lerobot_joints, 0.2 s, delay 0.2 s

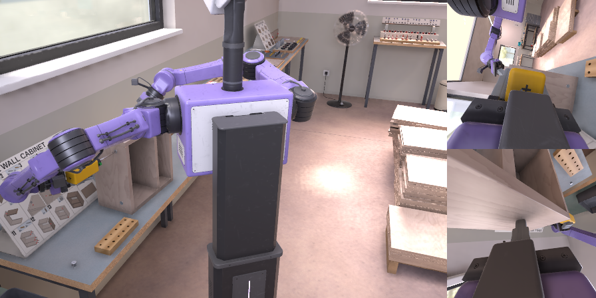R joints 106 -8 81 83 106 46 -29, 359 293 1118, -10 67 -74, -99 -16 -1, 0. L joints 84 135 60 99 116 136 -86, 139 462 1058, 30 -96 1, -1 -1 -100, 46. Torso joints 828. Base. Camera -1077 370 1663, 87 -27 -42, -29 -96 1
{"right_j1.pos": 105.7, "right_j2.pos": -7.9, "right_j3.pos": 80.5, "right_j4.pos": 82.7, "right_j5.pos": 106.5, "right_j6.pos": 45.7, "right_j7.pos": -29.4, "right_grip.pos": 0, "left_j1.pos": 83.9, "left_j2.pos": 135.2, "left_j3.pos": 59.7, "left_j4.pos": 98.6, "left_j5.pos": 116.4, "left_j6.pos": 136.0, "left_j7.pos": -86.5, "left_grip.pos": 49, "t1.pos": 828.2, "forward.pos": 0.0, "left.pos": 0.0, "turn_left.pos": 0.0}

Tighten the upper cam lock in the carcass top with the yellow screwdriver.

{"right_j1.pos": 105.0, "right_j2.pos": -8.9, "right_j3.pos": 79.9, "right_j4.pos": 81.8, "right_j5.pos": 106.6, "right_j6.pos": 46.0, "right_j7.pos": -29.7, "right_grip.pos": 0, "left_j1.pos": 82.7, "left_j2.pos": 135.1, "left_j3.pos": 59.9, "left_j4.pos": 95.0, "left_j5.pos": 111.4, "left_j6.pos": 142.4, "left_j7.pos": -94.2, "left_grip.pos": 39, "t1.pos": 827.5, "forward.pos": 0.2, "left.pos": 0.0, "turn_left.pos": -0.1}
